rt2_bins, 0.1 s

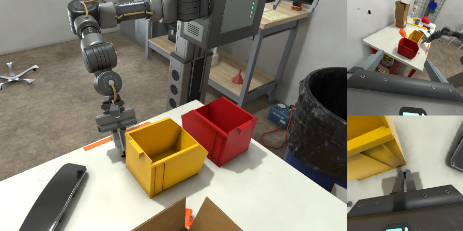R 341 -712 34, 54 -9 -84, -18 -98 0, 8. L 373 -27 378, 33 -86 -38, -94 -35 -2, 110. Camera 922 -1061 687, -58 55 -60, 63 77 8

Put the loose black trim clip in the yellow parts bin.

0 127 130 142 127 129 128 239 128 128 128 128 128 128 0
